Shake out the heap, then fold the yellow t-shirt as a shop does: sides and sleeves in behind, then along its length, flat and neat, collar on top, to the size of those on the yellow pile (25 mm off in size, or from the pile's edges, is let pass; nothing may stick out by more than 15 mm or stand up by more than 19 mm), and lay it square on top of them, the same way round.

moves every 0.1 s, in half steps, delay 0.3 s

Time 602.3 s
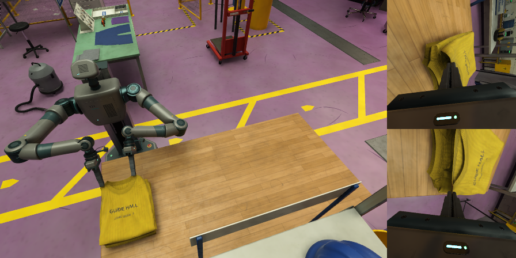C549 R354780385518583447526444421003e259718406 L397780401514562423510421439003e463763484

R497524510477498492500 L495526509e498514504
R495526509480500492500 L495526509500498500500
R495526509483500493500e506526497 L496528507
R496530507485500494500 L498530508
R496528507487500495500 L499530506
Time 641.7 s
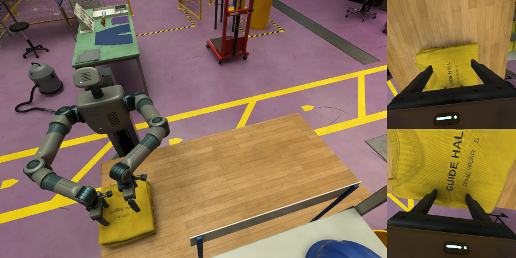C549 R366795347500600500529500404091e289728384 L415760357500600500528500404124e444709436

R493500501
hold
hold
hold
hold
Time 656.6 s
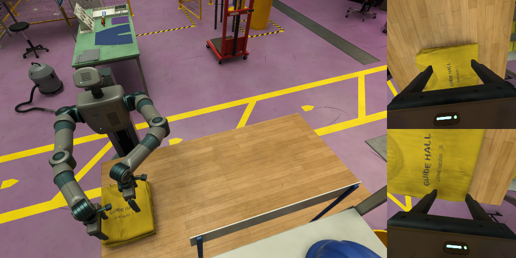C549 R375783327500600501528501404092e320724393 L415761357500600500528500404124e444708436

hold
R495498506500500500497
hold
R496498507500500500497
R496498507
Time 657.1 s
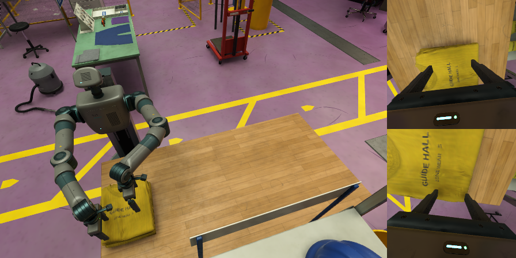C549 R375785326500600500528500404083e322724393 L415760357500600500528500404124e444708436

R496498507500500500497
hold
R496498507500500500497
hold
R496498507498500499497
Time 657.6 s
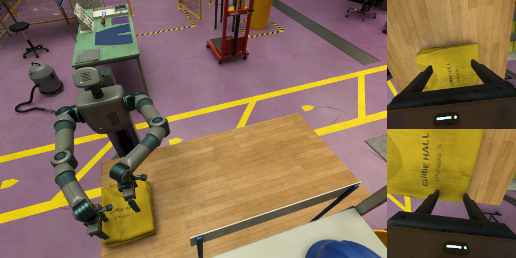C549 R375784326500600500528500404077e322724393 L415760357500600500528500404124e444709436

hold
R495502504500500500497
R495506506
R496512507500500500497
R495514506
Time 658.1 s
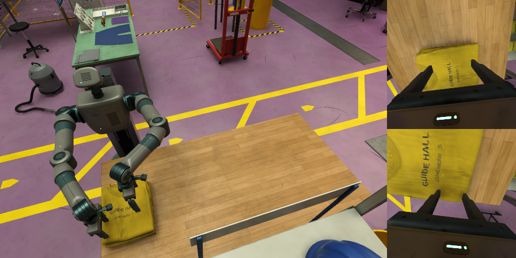C549 R375784327500600500528500404068e321724393 L415760357500600500528500404124e444709436

R495514506498500499497
R495514506
R496512507500500500497
R495514504
R495514504500500500497
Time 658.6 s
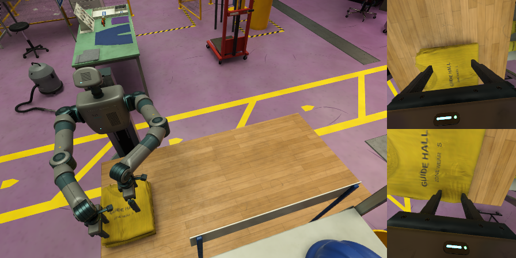C549 R375787327500600500528500404062e320725392 L415760357500600500528500404124e444709436

R495514504
R495514506500500500497
R495514506
R496514507500500500497
R497514505
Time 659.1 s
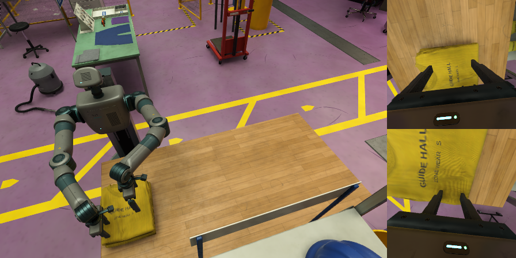C549 R375790327500600500529500404053e319727392 L415760357500600500528500404124e444709436

R497514505
R495512504
hold
hold
R497500505
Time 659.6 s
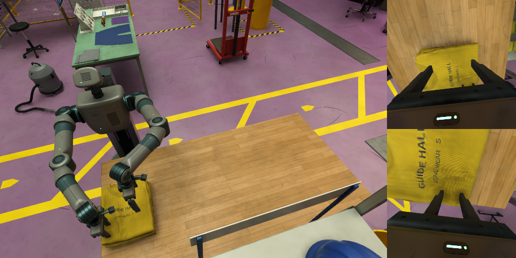C549 R375793327500600500528500404050e318729391 L415760357500600500528500404124e444709436

hold
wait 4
R497486505
R498470504499500497540
R498448504499500497540
R497432505499500497540
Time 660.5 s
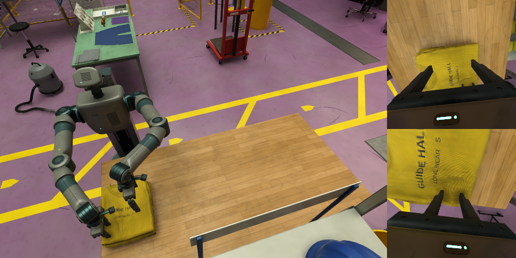C549 R375794327500600500528500404050e318729391 L415760357500600500528500404124e444709436

R488426519501500498520
R477426531
R468428540
R464430544
R463428546
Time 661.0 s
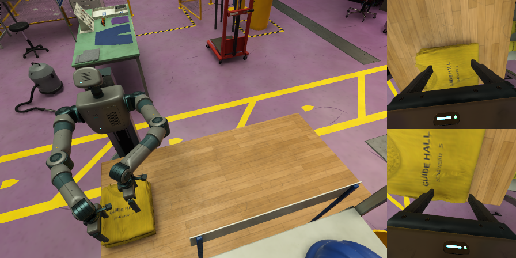C549 R375785327501600499529499404110e317724391 L415760357500600500528500404124e444708436

R464430547
R464430547
R465432545
R471440539
R476452533
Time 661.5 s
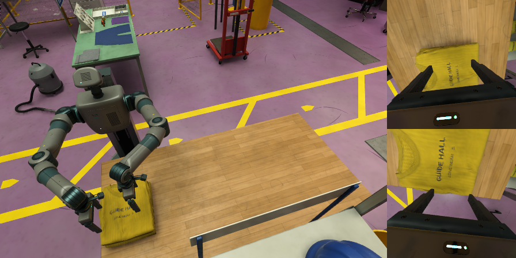C549 R368770336501600499528499404110e302716388 L415760357500600500528500404124e444709436

R484470521
hold
R495494506
hold
hold
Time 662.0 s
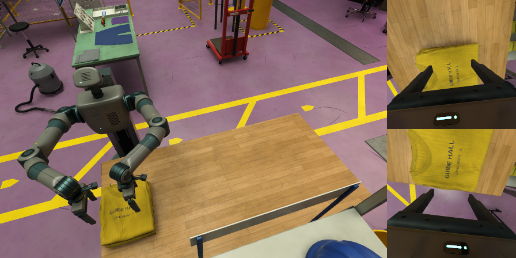C549 R364760342501600500528499404110e293710388 L415760357500600500528500404124e444709436

hold
R491512504499500502497
R482528509499500502497
R468552510499500502497
R457570514e444538487
R449582516500500500497e438542486
R446588517
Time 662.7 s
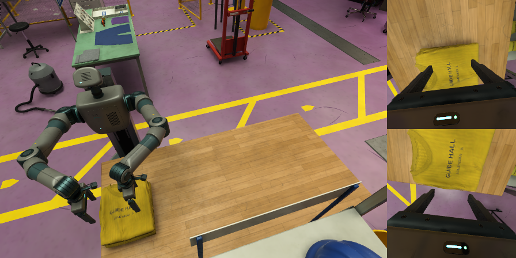C549 R362762342501600500528499404107e291711387 L415760357500600500528500404124e444709436

R445590519502500501497
R448592518
R460594520502500501497
R474596520
R486586518500500500497
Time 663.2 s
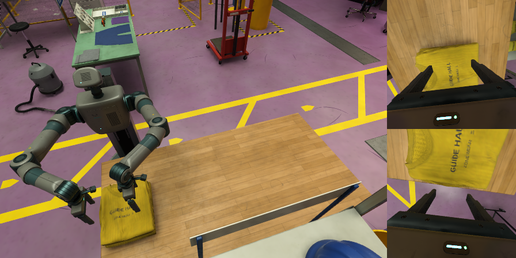C549 R353777344500600499529499404098e278718385 L415760357500600500528500404124e444709436

R494568512500500500500
R497542510500500500497
R501520507
R500508504500500500497
hold
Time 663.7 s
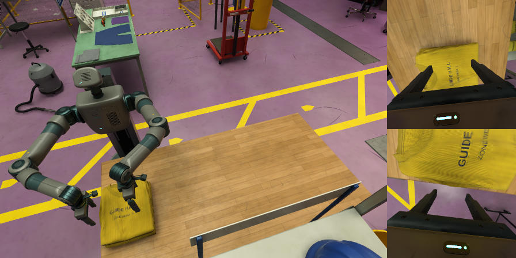C549 R348793347500600500528500404092e271728384 L415760357501600500528500404124e444709436

R499498502500500500497
hold
R501496503500500500497
hold
R502498501500500500497
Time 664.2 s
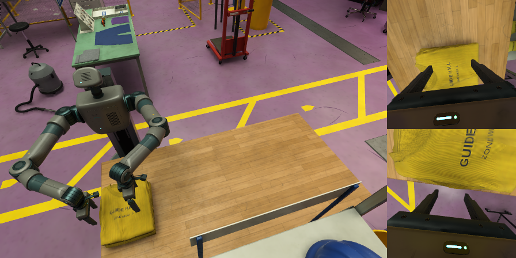C549 R348798348500600500529500404083e271729384 L415760357501600500528500404124e444709436

R502496501
R502498501500500500497
hold
R501498503500500500497
hold
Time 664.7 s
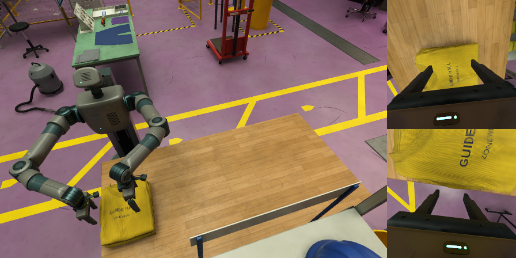C549 R348797348500600500529500404077e271729384 L415760357501600500528500404124e444709436

R499498502500500500497
hold
R499498502500500500497
R503498504
R507498504498500499497
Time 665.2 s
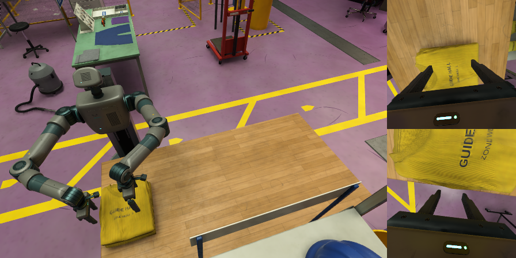C549 R348797348500600500529500404068e271729384 L415760357501600500528500404124e444709436

R511498506
R512498506498500499497
R514498507500500500500
R514498507500500500497
R514498507
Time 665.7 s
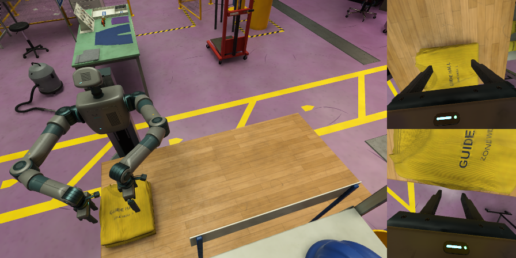C549 R349798348500600500529500404062e272729384 L415760357501600500528500404124e444709436

R512498506500500500497
R512498506
R513498505500500500497
R515498506
R515498506
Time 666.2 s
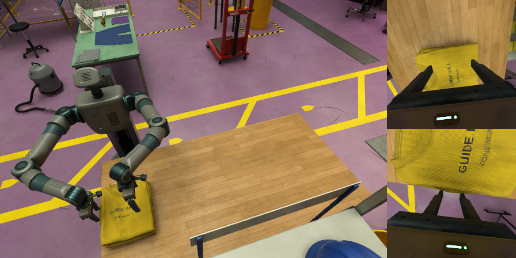C549 R352798349500600500529500404053e274729384 L415760357501600500528500404124e444709436

R514498507
R512498506
R512498506
R514498507
R514498507
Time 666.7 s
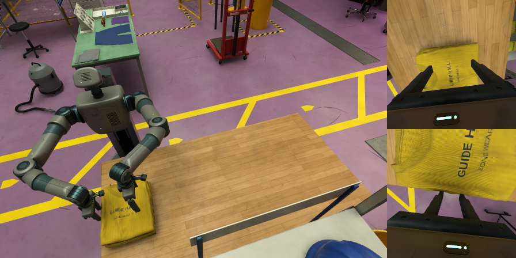C549 R355798350500600500529500404050e276729383 L415760357501600500528500404124e444709436

R514498507
R514498507
R514498507
R514498507
R513498505
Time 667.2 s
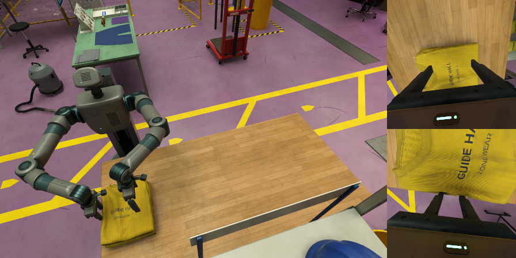C549 R357798350500600500529500404050e279729383 L415760357501600500528500404124e444709436

R511498506
R507498504
hold
hold
hold
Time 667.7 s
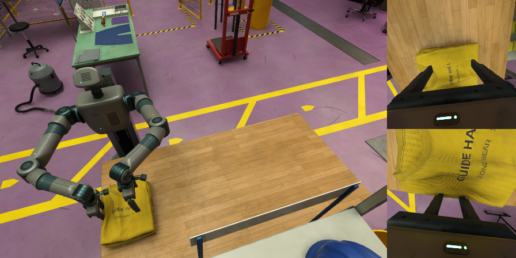C549 R360798351500600500528500404050e281729383 L415760357501600500528500404124e444709436

hold
hold
hold
R499500502
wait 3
R497498501
R489498499
R481498497
R475498496
R471498494
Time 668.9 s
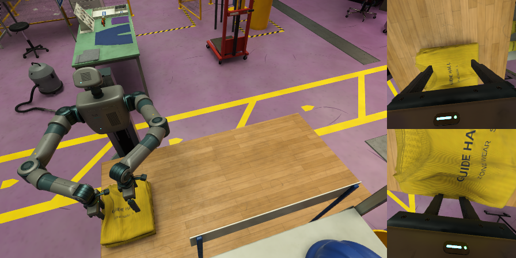C549 R360798351500600500529500404050e281729383 L415760357501600500528500404124e444709436

R470496493
R470496493
R471496494
R470498493
R470498493
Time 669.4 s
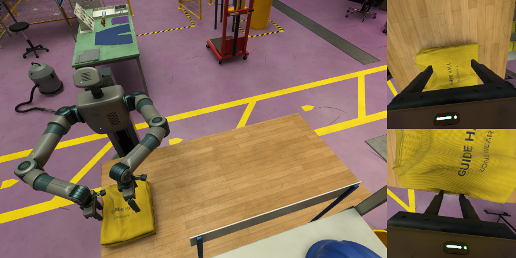C549 R356798350500600500529500404050e277730383 L415760357500600500528500404124e444709436

R471498494
R479498496
hold
hold
hold
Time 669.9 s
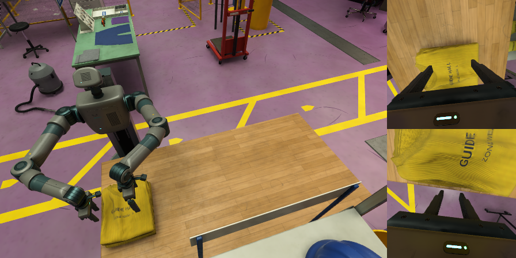C549 R350798349500600500529500404050e273730384 L415760357501600500528500404124e444709436

hold
R499486502
R499472502
R501450503
R503436504e507466504
R514432507501498498500e516464504
R528438512
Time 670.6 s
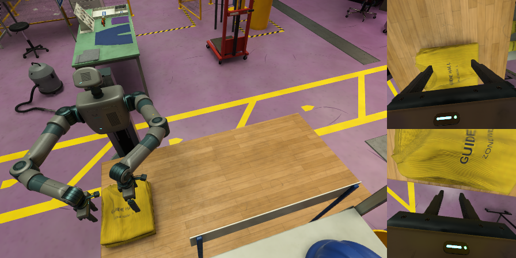C549 R349796348500600500528500404050e271729384 L415760357501600500528500404124e444709436

R545450517
R560464520500500500500
R568482524
R570498525
R562506523
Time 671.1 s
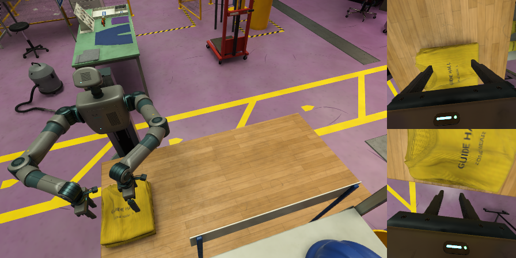C549 R351786349501600500529500404050e274722384 L415760357501600500528500404124e444709436

R550508517
R530506511
hold
hold
hold
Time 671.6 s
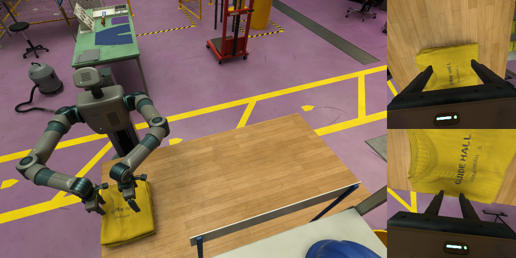C549 R365784353500600500529500404050e285721385 L415760357501600500528500404124e444709436

R501498503
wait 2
R499502502
R499508502
R499512502
R499514502
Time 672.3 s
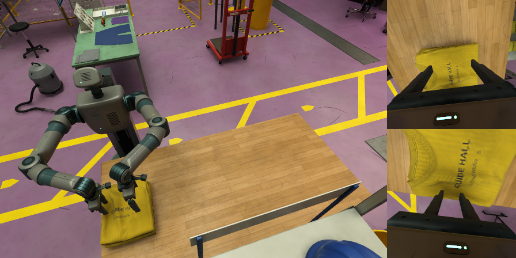C549 R367785354500600500529500404050e287722385 L415760357501600500528500404124e444709436

R499514502
R499514502
R499514502
R499514502
R499514502
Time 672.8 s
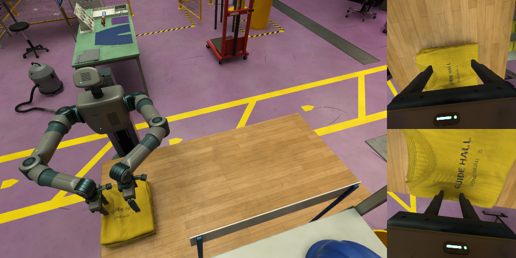C549 R367787354500600500529500404050e287723384 L415760357500600500528500404124e444709436

R498514504
R498514504
R499514502499502502500
R499514502
R499514502
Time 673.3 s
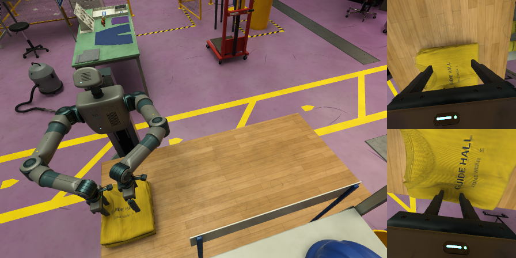C549 R367790354500600500529500404050e287725384 L415760357501600500528500404124e444709436

R499512502
R499508502
hold
hold
hold
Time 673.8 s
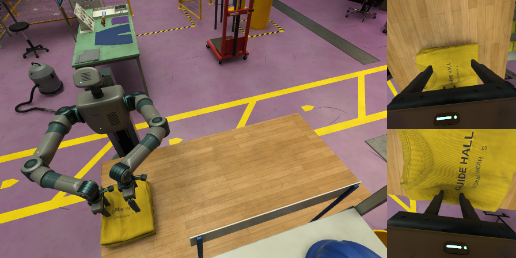C549 R367793354500600500528500404050e287726384 L415760357500600500528500404124e444709436

hold
R501484503
R499468502498500499540
R500444500498500499540
R497426496498500499540
R494414486500500500540
R491412475500500500532
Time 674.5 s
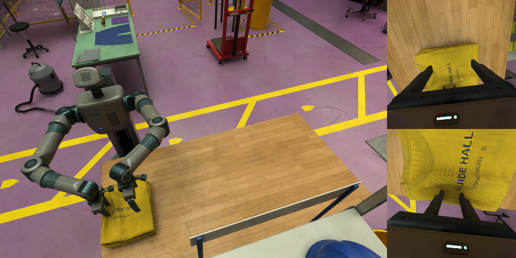C549 R367793354500600500528500404050e287726384 L415760357501600500528500404124e444709436

R488412467
R488414462
R486414461
R488418462
R488426467
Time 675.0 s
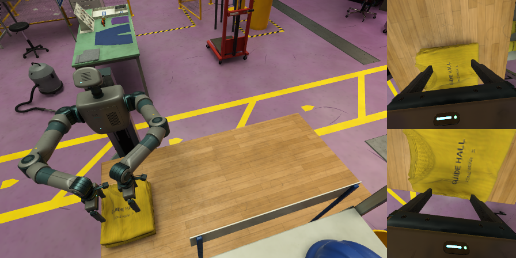C549 R366777350500600500528500404124e288718385 L415760357501600500528500404124e444709436

R491442475
R493462483
R495480493
hold
R499496502
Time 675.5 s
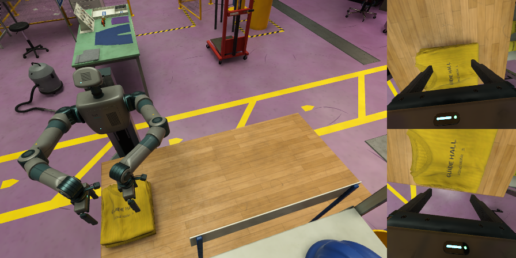C549 R364762343500600500528500404124e293711388 L415760357501600500528500404124e444709436

hold
hold
R506510510500500500497 L504496505
R516524517500500500497 L508496506
R527544530500500500497 L516496508
R538560540 L522498509
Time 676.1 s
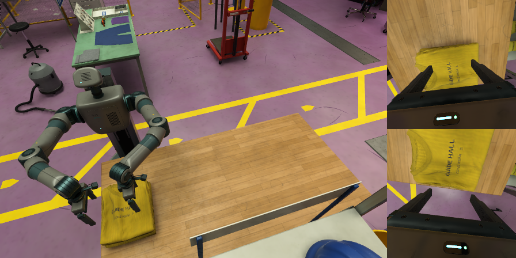C549 R364760342500600500528500404124e293710388 L415760357501600500528500404124e444709436

R544570545500500500497 L528498512
R549574548 L529498513499500502500
R548576550501498498497 L529496513
R548574547 L528496512
R540564541501500498497 L524496510
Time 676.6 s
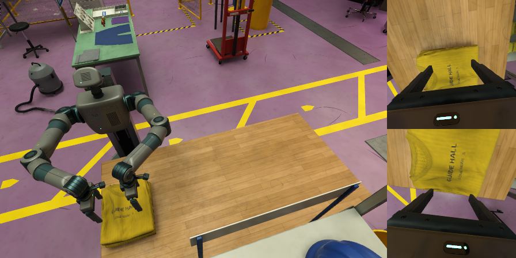C549 R369768346500600499528499404115e295714387 L418760358500600500528500404124e446709437

R532552535 L519496507
R519532524500500500497
L504498505
R502504505500500500497
hold
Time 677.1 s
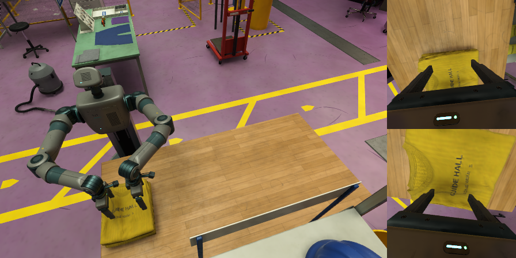C549 R377781354500600500529500404109e298721386 L423760360500600500528500404124e450709440

R499498502500500500497
hold
R499498502500500500497
hold
R498502504500500500497
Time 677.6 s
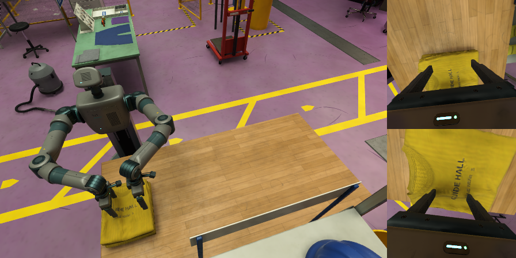C549 R379785356500600500529500404100e299722386 L424760360500600500528500404124e450709440

R498506504
R496512503500500500497e504504500
R497514501
R497514501500500500497
R499514502
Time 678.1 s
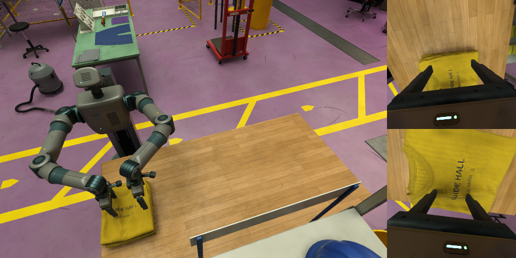C549 R379785356500600500529500404094e299722386 L424760360500600500528500404124e450709440

R499514502500500500497
R499514502
R499514502501500498497
R496514503
R496514503500500500497
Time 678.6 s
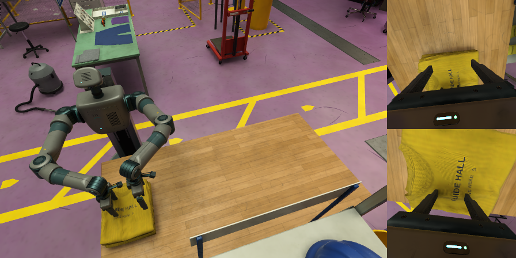C549 R379788356500600500529500404085e299723386 L424760360500600500528500404124e450709440

R496514503
R499514502500500500497
R499510502
R499506502500500500497
hold
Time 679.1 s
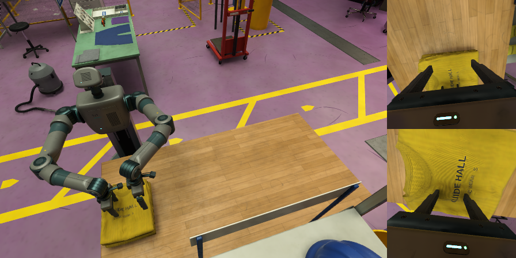C549 R379791356500600500529500404079e299725386 L424760360500600500528500404124e450709440

R499500502500500500497
R499498502
R499498502500500500497
R499496502
R497484501498500499500
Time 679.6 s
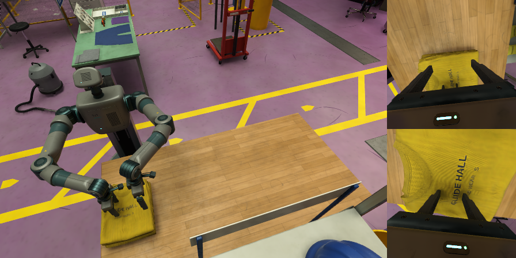C549 R379793356500600500529500404070e299726386 L424760360500600500528500404124e450709440

R497466501
R497450501
R498444504
R498456504
R498472504
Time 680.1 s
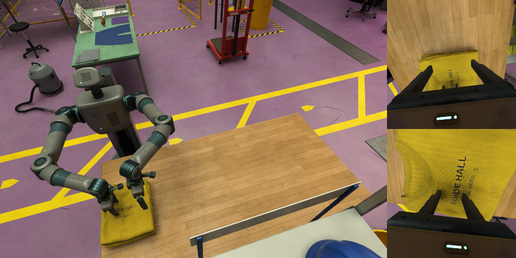C549 R379791356500600500529500404067e299725386 L424760360500600500528500404124e450709440

hold
hold
hold
R489484508498500499540 L494490515498500499504
R478466516496500498540 L486480531496502498500
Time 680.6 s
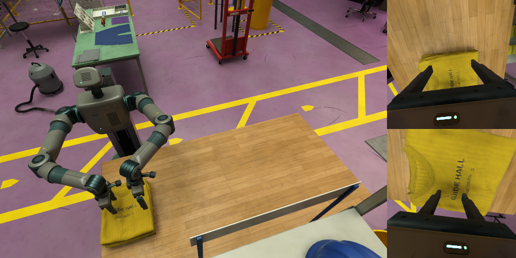C549 R379784356500600500529500404067e299721387 L424760360500600500528500404124e450709440

R463440528495500497540 L479466554494506499500
R450420539494498499525 L469456572494510499500
R442406546492498498500 L466450584492512498500
R438402549492498498500 L464448587492512498500
R438402549492498498500 L463448589492512498500
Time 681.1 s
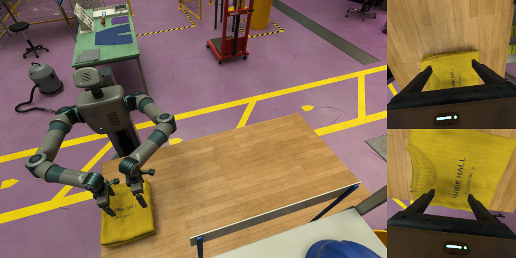C549 R377781357501600499529499404107e295719386 L424759362500600499528499404128e453708443

R438402549494498499500 L463448589494512499500e534468547
R440408559494498499500 L462450591494512499500
R442416569495498497500 L460454594494512499500
R443424579495498497500 L459458596494512499500
R446430587495498497500 L456462597494512499500
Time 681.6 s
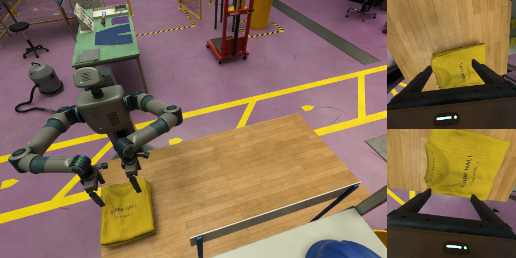C549 R367764365502600493530493405127e281708387 L417750378501600493520493402128e462702453

R446432591494498499500e448452522 L456464597494512499500e519470541
R447434594494498499500e450450526 L458464598494510499500e514454550
R447434594494500499500 L458464598495510502500e513452552
R448436592494500499500 L459464596496510500500e509454548
R454444580 L464470583496510500500
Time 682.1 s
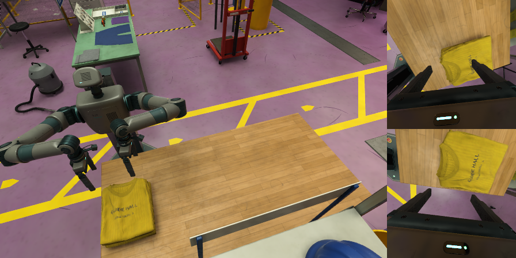C549 R355747381505599488531487406127e269698391 L409741397502599487511487402128e468696462

R462456564496498498500 L472476567
R477472540 L482484543
L491492522499502502500
R495494509
hold
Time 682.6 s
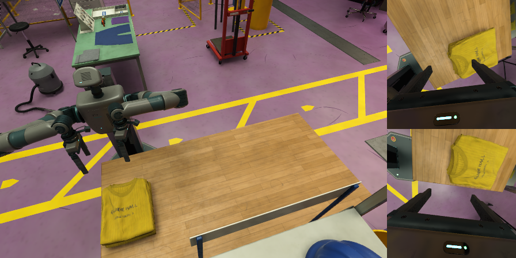C549 R346735397506598483531482407127e260689396 L401734414501598483505482402128e470687471

hold
hold
R505510491502500501497
R513524475502502501497
R525548452504502502497
